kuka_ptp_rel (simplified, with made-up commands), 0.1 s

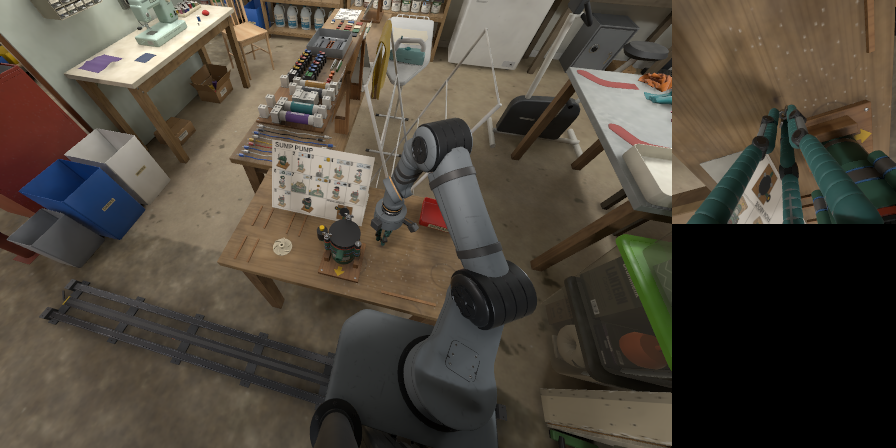R joints 18 -50 58 109 -4 17 -86, 503 130 81, -2 -1 -100, -92 -39 2, 15. Torso joints 915. Base. Head 15 57. Camera 7 186 916, 52 14 -84, 25 -97 0

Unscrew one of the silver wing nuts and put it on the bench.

PTP_REL {A1 -0.26, A2 0.42, A3 2.84, A4 -1.55, A5 0.78, A6 -1.46, A7 1.19}
GRIP(1.0)
